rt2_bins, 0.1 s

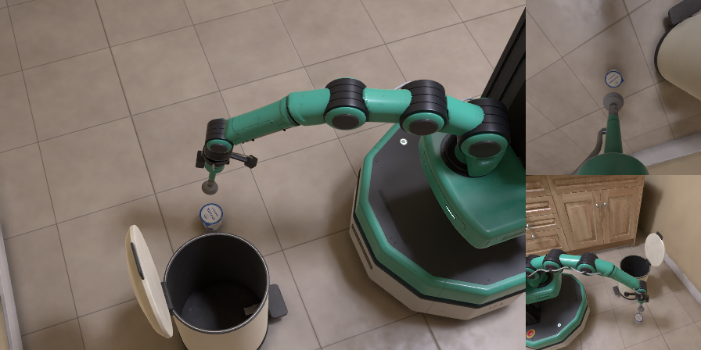R 631 -250 230, 14 -7 -99, 41 91 0, 40. Camera 779 581 1823, -16 -45 -88, -94 33 0

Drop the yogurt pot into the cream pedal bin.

0 128 128 127 128 128 128 0
